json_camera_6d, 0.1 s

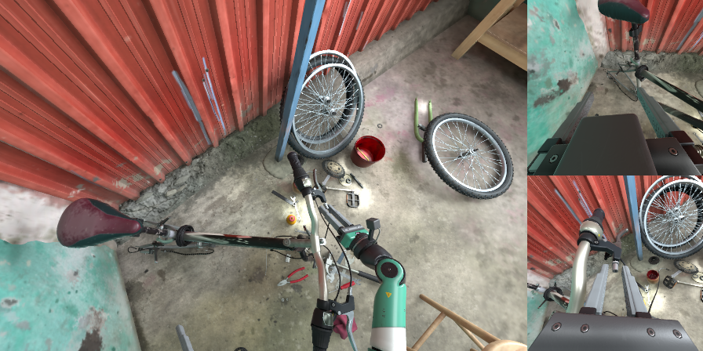R 203 109 701, -42 -53 74, 88 -5 47, 24. L -241 425 534, -58 -21 79, 65 -71 28, 80. Base. Camera 1326, 0 -36 -93
{"right": {"position": [0.203, 0.109, 0.701], "rotation": [0.214, -0.848, -0.486, 0.881, -0.047, 0.471], "gripper": 0.024}, "left": {"position": [-0.241, 0.425, 0.534], "rotation": [-0.502, -0.671, -0.546, 0.646, -0.711, 0.280], "gripper": 0.080}, "base": [0.000, 0.000, 0.000]}

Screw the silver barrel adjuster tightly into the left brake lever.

{"right": {"position": [0.205, 0.106, 0.696], "rotation": [-0.139, -0.777, -0.614, 0.958, -0.263, 0.115], "gripper": 0.007}, "left": {"position": [-0.240, 0.425, 0.535], "rotation": [-0.502, -0.671, -0.546, 0.646, -0.710, 0.279], "gripper": 0.080}, "base": [0.000, 0.000, 0.000]}
